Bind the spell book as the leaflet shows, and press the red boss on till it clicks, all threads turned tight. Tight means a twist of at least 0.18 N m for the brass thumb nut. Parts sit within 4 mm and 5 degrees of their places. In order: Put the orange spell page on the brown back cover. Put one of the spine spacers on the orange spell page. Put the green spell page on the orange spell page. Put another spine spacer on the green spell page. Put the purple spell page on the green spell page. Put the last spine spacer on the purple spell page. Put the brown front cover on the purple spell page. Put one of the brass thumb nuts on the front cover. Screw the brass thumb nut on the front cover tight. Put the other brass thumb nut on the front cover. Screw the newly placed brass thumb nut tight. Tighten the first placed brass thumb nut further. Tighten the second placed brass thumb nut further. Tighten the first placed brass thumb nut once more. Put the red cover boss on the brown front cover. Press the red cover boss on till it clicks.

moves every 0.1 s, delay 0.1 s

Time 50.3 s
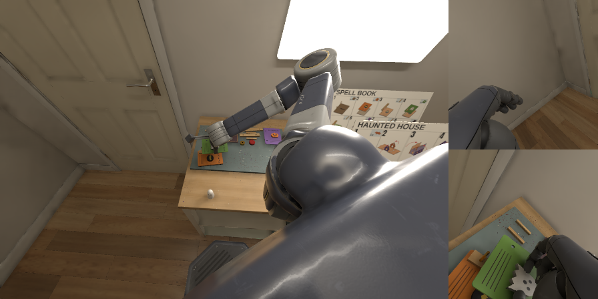C552 R493636365500600502490498599015t517523607i518564609m506545563r490543555l478542551e561543344 L380580223487593534591525466096t515512623i521394624m504394625r487393622l472396602e418611170 E459552

hold
hold
R497500496
R493500491499500500500
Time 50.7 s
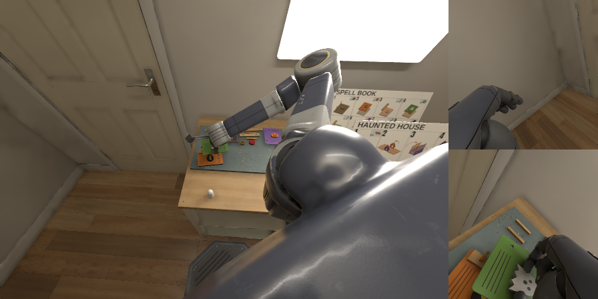C552 R492636365500600502490498600016t515523607i518563608m506545563r490543555l478542551e560543344 L380580223487593534591525466096t515512623i521394624m504394625r487393622l472396602e418611170 E459552

R490501487
R489501485e486504505
R491501487e487501505
R493500490499499500500e492501503
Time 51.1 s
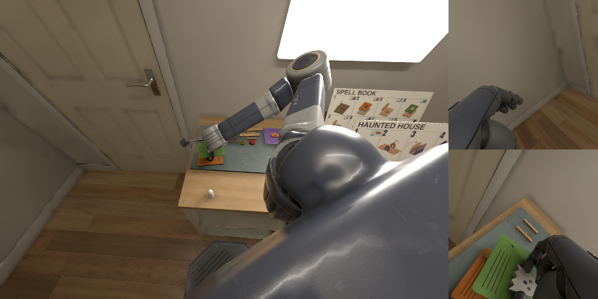C552 R488637359500600501490499600016t515523607i518563608m506545563r490543555l478542551e556545346 L380580223487593534591525466096t515512623i521394624m504394625r487393622l472396602e418611170 E459552

hold
R500500498500500500500
hold
hold
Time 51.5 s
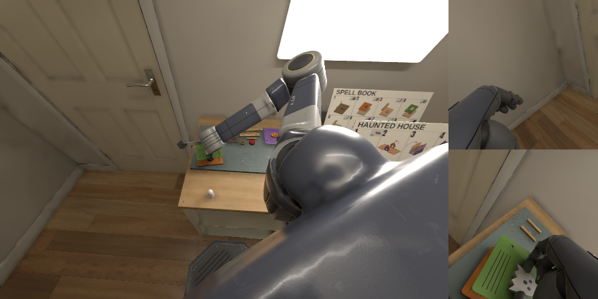C552 R486637358500600500490500599016t515523607i518563608m506545563r490543555l478542551e554545346 L380580223487593534591525466096t515512623i521394624m504394625r487393622l472396602e418611170 E459552

R500500500499503499500
R500501500498506499500
R500501500
R500501500500502500500
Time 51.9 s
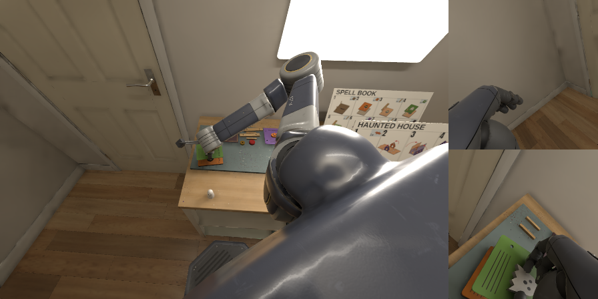C552 R486638358501600499495502600016t515523607i518563608m506545563r490543555l478542551e553546347 L380580223487593534591525466096t515512623i521394624m504394625r487393622l472396602e418611170 E459552

R501501499
R501501499
R501501499
hold
